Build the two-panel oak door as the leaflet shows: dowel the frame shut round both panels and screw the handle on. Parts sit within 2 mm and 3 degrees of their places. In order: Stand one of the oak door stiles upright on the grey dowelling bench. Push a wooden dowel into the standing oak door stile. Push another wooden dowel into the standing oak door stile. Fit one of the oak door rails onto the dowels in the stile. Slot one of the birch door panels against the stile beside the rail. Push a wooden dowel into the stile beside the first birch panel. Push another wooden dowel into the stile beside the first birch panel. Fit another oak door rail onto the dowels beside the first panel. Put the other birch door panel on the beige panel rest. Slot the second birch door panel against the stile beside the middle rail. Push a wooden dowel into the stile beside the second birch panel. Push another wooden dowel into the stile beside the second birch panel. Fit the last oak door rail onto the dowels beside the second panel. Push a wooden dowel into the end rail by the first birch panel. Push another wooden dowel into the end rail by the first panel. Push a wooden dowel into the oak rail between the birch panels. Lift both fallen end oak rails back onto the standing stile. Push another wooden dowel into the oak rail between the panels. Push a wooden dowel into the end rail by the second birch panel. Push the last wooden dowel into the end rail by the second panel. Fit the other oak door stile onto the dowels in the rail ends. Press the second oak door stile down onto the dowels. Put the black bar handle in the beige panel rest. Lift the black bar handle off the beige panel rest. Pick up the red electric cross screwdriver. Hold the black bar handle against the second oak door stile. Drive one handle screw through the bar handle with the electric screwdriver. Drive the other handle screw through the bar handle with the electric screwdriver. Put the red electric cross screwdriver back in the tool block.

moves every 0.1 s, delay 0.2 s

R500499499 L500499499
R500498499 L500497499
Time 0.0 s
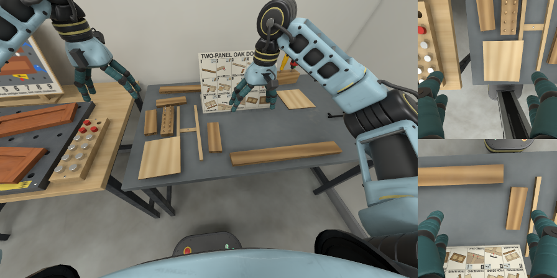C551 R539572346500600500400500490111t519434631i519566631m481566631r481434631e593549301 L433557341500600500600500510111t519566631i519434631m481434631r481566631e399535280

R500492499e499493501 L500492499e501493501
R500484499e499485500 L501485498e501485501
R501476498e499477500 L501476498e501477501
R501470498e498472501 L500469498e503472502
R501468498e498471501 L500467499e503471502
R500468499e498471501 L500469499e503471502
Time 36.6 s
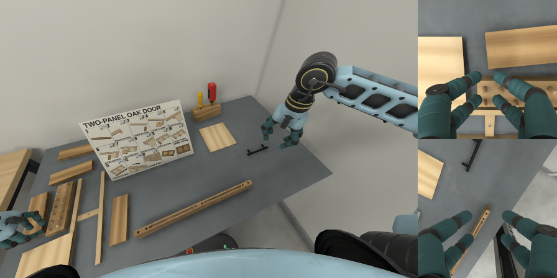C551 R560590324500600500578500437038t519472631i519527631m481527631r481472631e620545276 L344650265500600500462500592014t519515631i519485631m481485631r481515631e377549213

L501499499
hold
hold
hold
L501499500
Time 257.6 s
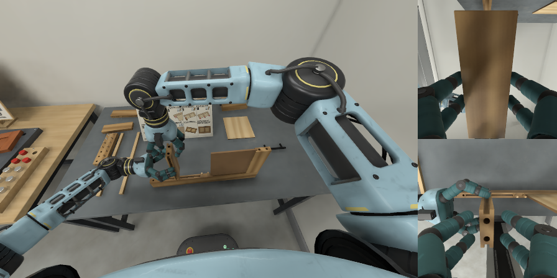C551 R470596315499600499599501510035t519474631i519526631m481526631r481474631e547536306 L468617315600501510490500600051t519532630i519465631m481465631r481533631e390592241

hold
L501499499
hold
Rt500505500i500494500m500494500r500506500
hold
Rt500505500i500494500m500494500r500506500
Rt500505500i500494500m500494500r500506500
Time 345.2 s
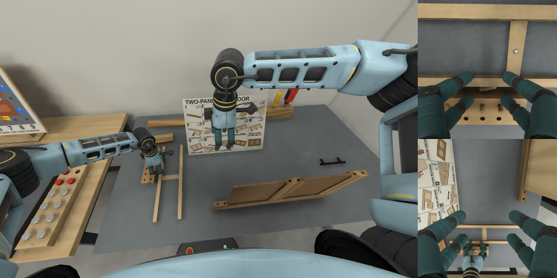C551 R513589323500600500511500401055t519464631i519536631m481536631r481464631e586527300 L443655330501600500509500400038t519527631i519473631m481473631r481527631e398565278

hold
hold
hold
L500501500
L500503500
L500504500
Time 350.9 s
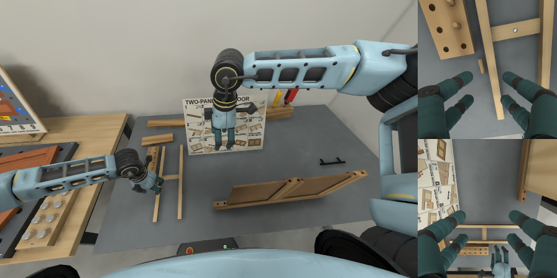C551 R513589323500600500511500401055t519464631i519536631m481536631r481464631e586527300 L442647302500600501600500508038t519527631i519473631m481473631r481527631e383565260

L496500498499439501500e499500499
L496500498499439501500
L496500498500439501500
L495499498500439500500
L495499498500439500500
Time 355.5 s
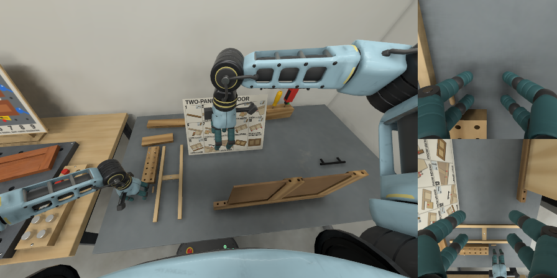C551 R513589323500600500511500401055t519464631i519536631m481536631r481464631e586527300 L424660300500600500400500491038t519527631i519473631m481473631r481527631e380570248

L507495500498500500500e502499508
L513491501496500500500
L519490502495500500500
L522493502496500500500
L521499502
L519504501
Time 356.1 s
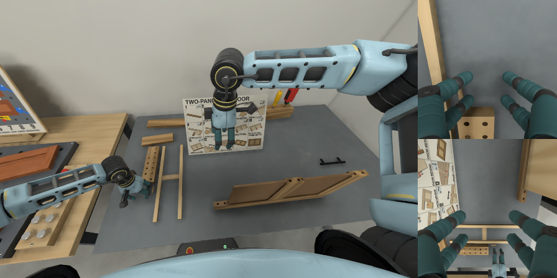C551 R513589323500600500511500401055t519464631i519536631m481536631r481464631e586527300 L429657300500600495400499491038t519527631i519473631m481473631r481527631e381570252

L512506500
L506507499
L502506499
L501506499
hold
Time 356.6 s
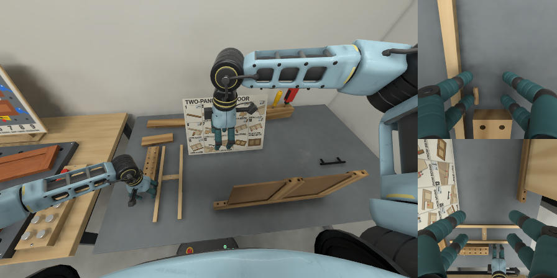C551 R513589323500600500511500401055t519464631i519536631m481536631r481464631e586527300 L433659301500600494400500491038t519527631i519473631m481473631r481527631e383572255

hold
hold
hold
hold
L500501499
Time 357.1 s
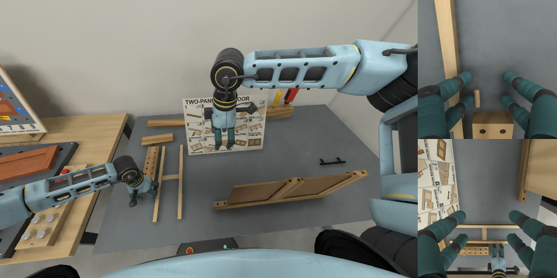C551 R513589323500600500511500401055t519464631i519536631m481536631r481464631e586527300 L434661301500600494400500491038t519527631i519473631m481473631r481527631e384573255

L499502499
L496501499
L494501499
L492501498
L491501498
L490501498
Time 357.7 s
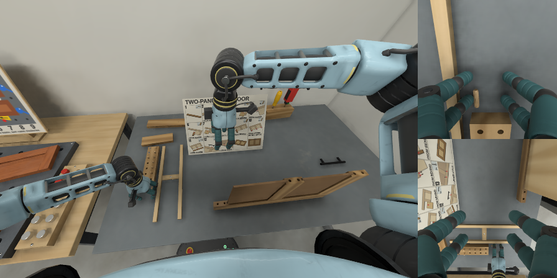C551 R513589323500600500511500401055t519464631i519536631m481536631r481464631e586527300 L432661301500600495400500491038t519527631i519473631m481472631r481526631e383573255

L490501498
L490501498
L491501498r500502501
L493501498m500501501
hold
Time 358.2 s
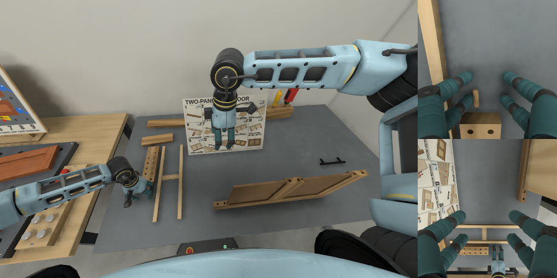C551 R513589323500600500511500401055t519464631i519536631m481536631r481464631e586527300 L428661300500600495400500491038t519527631i519473631m481472631r481526631e382572253

hold
Lr500502500
Lm500503500r500502500
Lr500502500
L500499499m500504500
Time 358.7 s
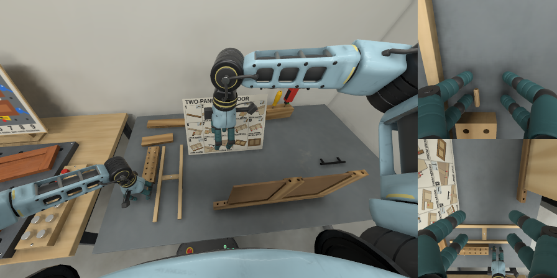C551 R513589323500600500511500401055t519464631i519536631m481536631r481464631e586527300 L427661300501600495400500491038t519527631i519473631m481471632r481527631e382571252

L501495499
L503491499m500504499r500500499
L505488499500499500500m500501499r500499500
L508488499501498500500m500499500
L511490499502497500500m500498500
L512493499502497500500
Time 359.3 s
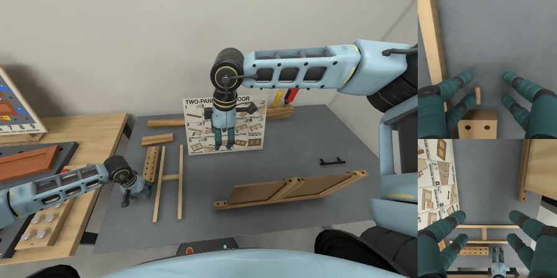C551 R513589323500600500511500401055t519464631i519536631m481536631r481464631e586527300 L428659300500600495400500491038t519527631i519473631m481475631r481528631e382571252

hold
L504498500
hold
hold
hold
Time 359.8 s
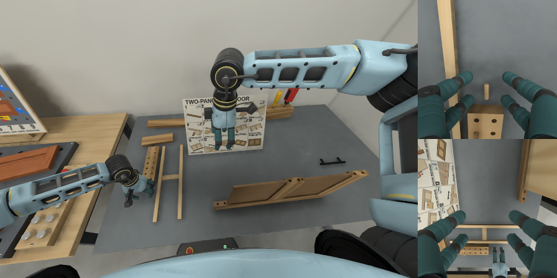C551 R513589323500600500511500401055t519464631i519536631m481536631r481464631e586527300 L431656300501600497401500487038t519527631i519473631m481473631r481527631e382571252

Li500499500
Lt500506501i500494501m500494501r500505501
Lt500518503i500481503m500482503r500518503
Lt500528502i500469502m500469502r500531502
Lt500528499i500467499m500467499r500533499
Lt500522497i500477497m500476497
Lr500512497
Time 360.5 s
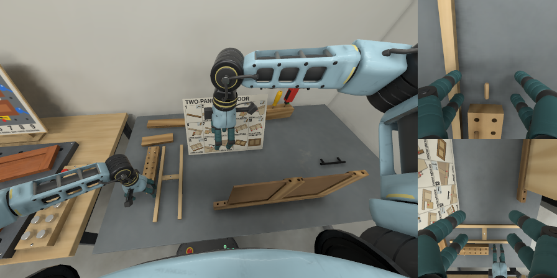C551 R513589323500600500511500401055t519464631i519536631m481536631r481464631e586527300 L431656300501600497401500487082t519550634i519451634m481452634r481548635e382571252

Lr500505498
hold
Lt500494500i500505500m500505500r500495500
Lt500488500i500511500m500512500r500489500
Li500511500r500489500
Lt500490499i500510499m500510499r500490499
